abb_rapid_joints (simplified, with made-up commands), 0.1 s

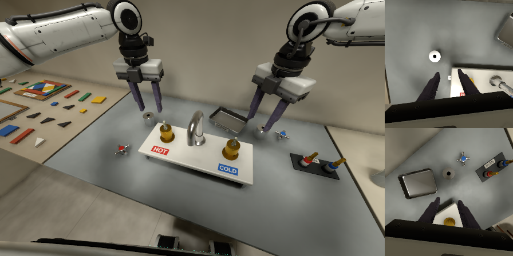R joints 125 35 -120 94 -62 81 105, 481 -190 145, 0 0 -100, -83 -56 0, 57. L joints 104 35 -91 83 100 -98 -133, 523 196 145, 1 1 -100, -1 -100 -1, 57. Torso joints 273. Base. Camera 150 7 442, 69 6 -73, 9 -100 0
T_ROB_R: MoveAbsJ [125.1,34.6,-120.1,93.7,-62.1,81.0,105.2], v10, fine, tool0;
T_ROB_R: g_MoveTo 56.8;
T_ROB_L: MoveAbsJ [103.6,34.9,-91.3,82.6,99.6,-97.7,-132.6], v10, fine, tool0;
T_ROB_L: g_MoveTo 57.4;
Set_torso [272.9];
Set_base [0.0,0.0,0.0];

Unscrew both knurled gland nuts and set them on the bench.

T_ROB_R: MoveAbsJ [129.4,32.1,-120.0,98.8,-58.5,80.0,116.9], v300, fine, tool0;
T_ROB_L: MoveAbsJ [105.1,34.2,-89.3,88.2,102.1,-99.6,-134.1], v300, fine, tool0;
Set_base [-0.1,0.0,0.0];
